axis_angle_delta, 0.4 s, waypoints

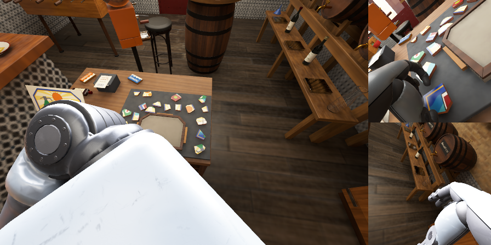R 560 -232 1346, 0 0 -100, 100 0 0, 96, tips 17 -13 122, 29 106 123, 6 107 125, -18 107 121. L 47 539 852, 2 2 -100, -76 -65 -3, 29, tips 17 -16 108, 27 -78 109, 6 -44 75, -13 -40 67. Base. Head 47 57. Camera 97 51 1513, 37 40 -84, 73 -68 0

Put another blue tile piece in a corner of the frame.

right position: 0.0 0.0 0.0
left position: 0.0 0.0 -1.2; rotation: 0.56 -0.15 -0.81 0.1; gripper: 2.3; thumb: 0.0 -0.5 -0.1; index: -0.1 0.5 0.0; middle: 0.0 0.0 0.0; ring: 0.0 0.0 0.0
base: 0.0 0.0 0.0
head: -0.1 0.0
